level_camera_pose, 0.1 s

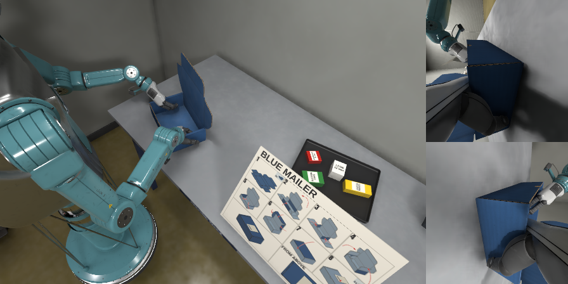R -65 819 653, 71 68 20, -44 20 87, 13, tips 13 35 124, 20 64 124, 4 62 124. L -176 816 864, 64 69 34, -47 0 88, 13, tips 16 -32 124, 21 -60 125, 4 -60 125. Base. Camera 1622, 1 79 62, 100 -1 0
R484705413571568520456520587013t500500500i500500500m500500500 L456704466564569534453500588013t500500500i500500500m500500500 B500500500

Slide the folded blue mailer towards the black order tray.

R484706413572567520456521587040t502482500i500510501m500509501 L456705466565568534453500588036t499513500i500488500m500488500
